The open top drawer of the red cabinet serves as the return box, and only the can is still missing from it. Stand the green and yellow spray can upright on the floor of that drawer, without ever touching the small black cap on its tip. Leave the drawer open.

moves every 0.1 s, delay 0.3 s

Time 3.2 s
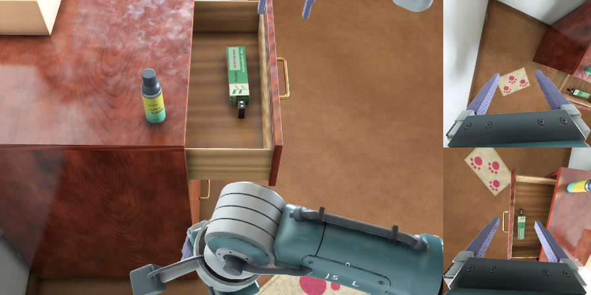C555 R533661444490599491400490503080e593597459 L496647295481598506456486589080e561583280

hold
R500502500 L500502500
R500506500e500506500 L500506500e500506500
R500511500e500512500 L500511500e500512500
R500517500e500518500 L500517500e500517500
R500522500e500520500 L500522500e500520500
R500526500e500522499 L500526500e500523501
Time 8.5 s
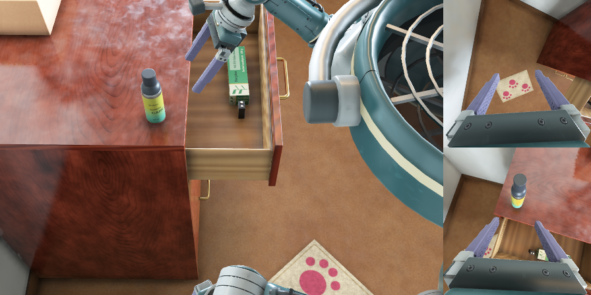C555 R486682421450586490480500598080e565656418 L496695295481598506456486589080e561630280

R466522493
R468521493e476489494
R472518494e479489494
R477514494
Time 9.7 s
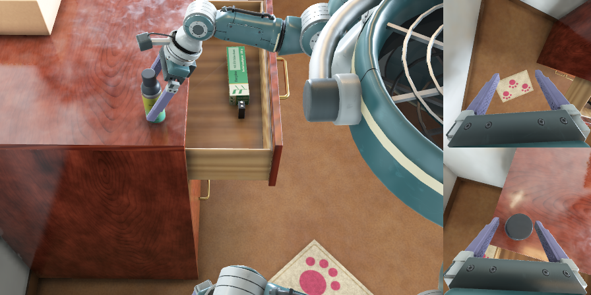C555 R462698416450586490480500598080e547648416 L496695295481598506456486589080e561630280

R500500500500500500460
hold
hold
R500500500500500500467
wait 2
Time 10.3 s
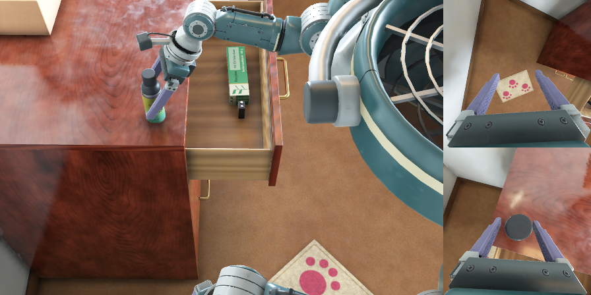C555 R462698416450586490480500598066e547648416 L496695295481598506456486589080e561630280

hold
hold
R500499500
R502492501500500500495
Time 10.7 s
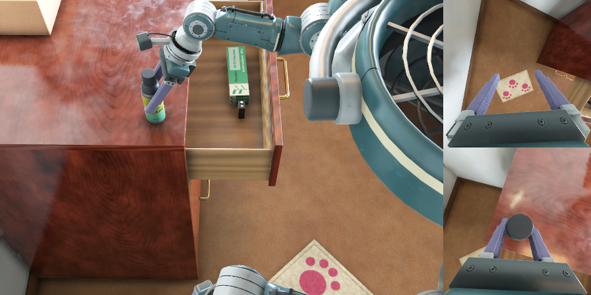C555 R462698416450586490480500598041e547648416 L496695295481598506456486589080e561630280

R505483502500501500500
R516479507500504500500
R529481514500507500500
R540490519500509500500
R545500522500510499500
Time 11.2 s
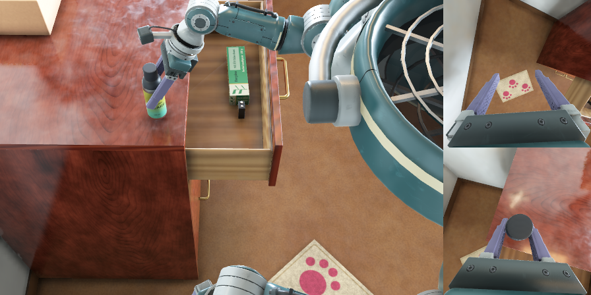C555 R464693416449586490481500598041e548648416 L496695295481598506456486589080e561630280

R546511522500510499500e541513498
R543522520500510500500e543511503
R533535516500508500500e538507505
R522544511500505500500e527503503
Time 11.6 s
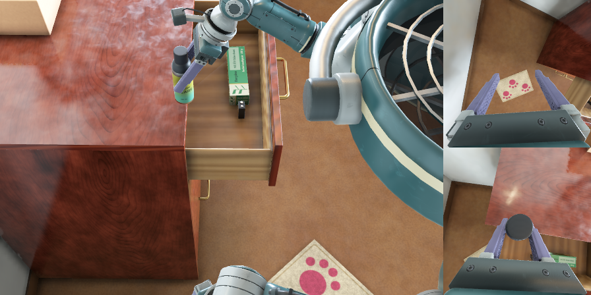C555 R480690425448586497494500600041e561654413 L496695295482598506456487589080e561630280

R511550506e514501503
R505551502e504501505
R502547500e497501506
R500539500e492500502
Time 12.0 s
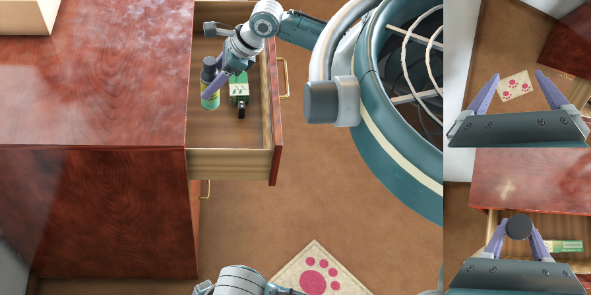C555 R493706431448586502504500600041e577657415 L496695295482598506456486589080e561630280

R499529500
R500519499
R501509500
hold
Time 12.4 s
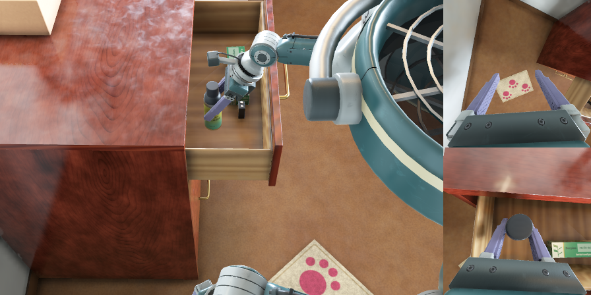C555 R493725431448586502504500600041e576657416 L496695295481598506456486589080e561630280

L500500500
hold
R499501500
R499508500
R500517500e490499498
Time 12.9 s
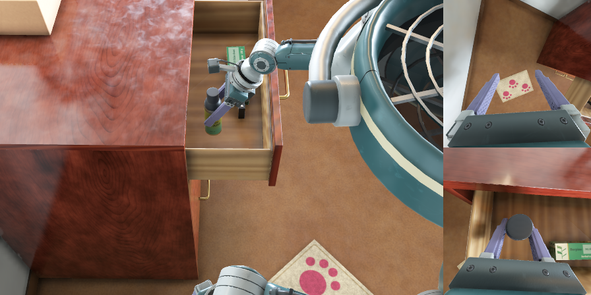C555 R493728431448586502504500600041e575657417 L496695295481598506456486589080e561630280

R501524500
R500526499
R500524501
R500520501
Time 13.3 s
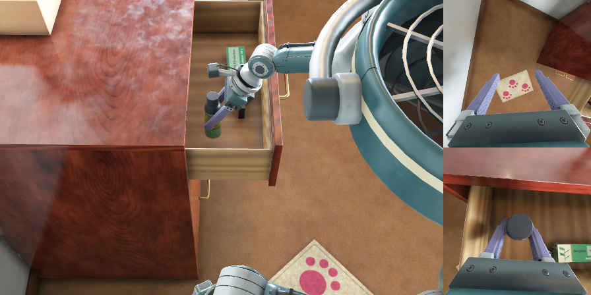C555 R493734431448586502504500600041e573657417 L496695295481598506456486589080e561630280

R500515500
R500510500
R500505500
R501503500500500499500
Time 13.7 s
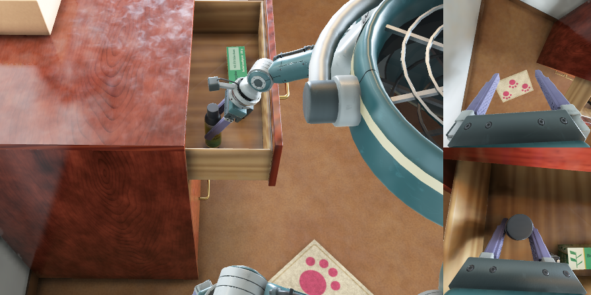C555 R493743431448585502504500600041e566656420 L496695295481598506456486589080e561630280

hold
hold
R502503500500500500539
hold
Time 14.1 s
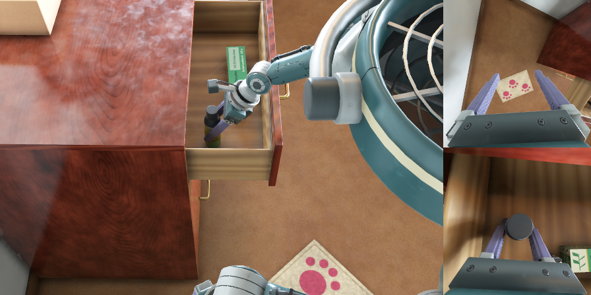C555 R493745431448585502504500600041e564655421 L496695295481598506456486589080e561630280

R502503500500500499500
hold
hold
hold
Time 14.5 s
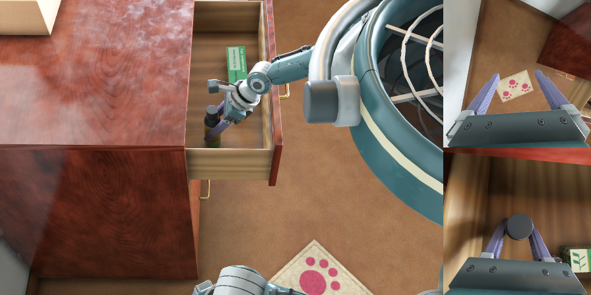C555 R493745431448585502504500600041e564656421 L496695295481598506456486589080e561630280

hold
hold
R500499499
R502492499e509502490
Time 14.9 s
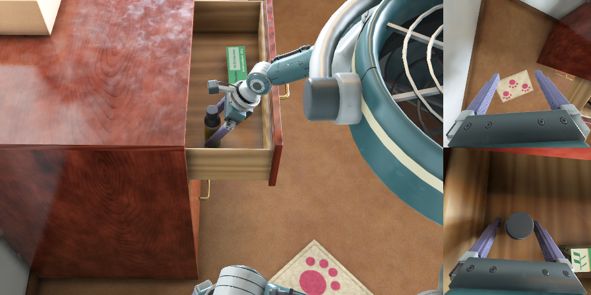C555 R493745431449586502504500600076e563656421 L496695295481598506456486589080e561630280

R504483499
R509471500
R511462501e534503489
R513457500e536502498
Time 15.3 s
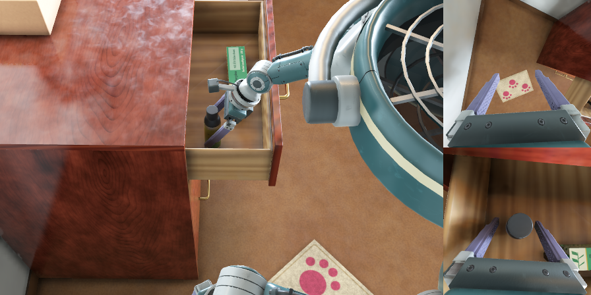C555 R494743431449586502504500600080e565656420 L496695295481598506456486589080e561630280

R514454499e534501502
R515453498e530499503
R516454498e526498502
R516458498e521497503
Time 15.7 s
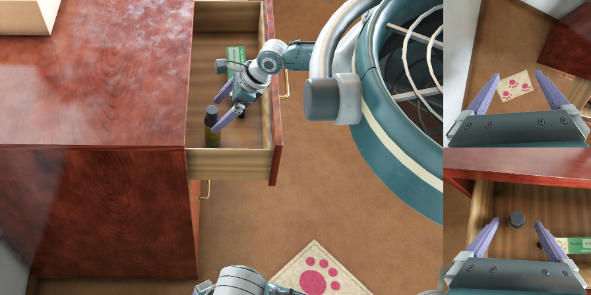C555 R499726431449586502504500600080e578657415 L496695295482598506456486589080e561630280

R515462498e516498501
R511472499e510498500
R507482499
R503491499
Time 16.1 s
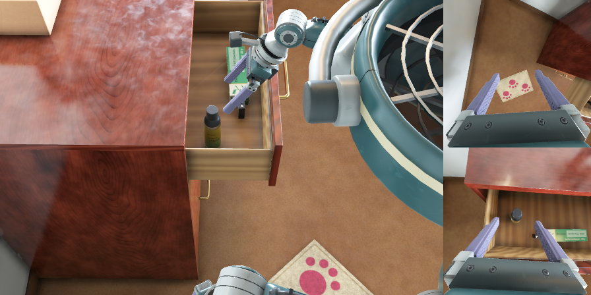C555 R506707431449586502504500600080e590656416 L496695295482598506456486589080e561630280

hold
hold
R500500500
hold
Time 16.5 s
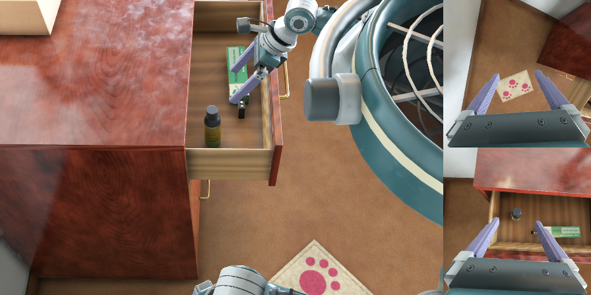C555 R508700430449586502504500600080e593656416 L496695295482598506456486589080e561630280

hold
hold
hold
hold
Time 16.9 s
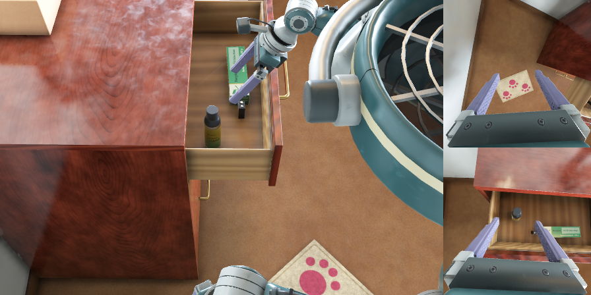C555 R508700430449586502504500600080e593656416 L496695295481598506456486589080e561630280

hold
hold
hold
hold
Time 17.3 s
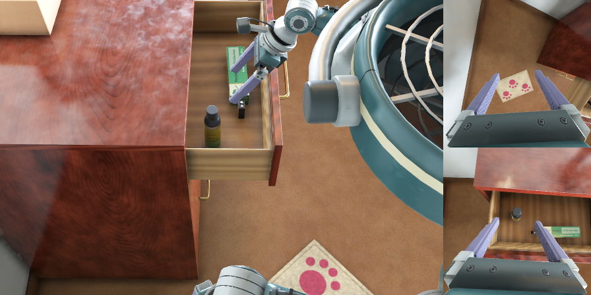C555 R508700430449586502504500600080e593656416 L496695295481598506456486589080e561630280

done
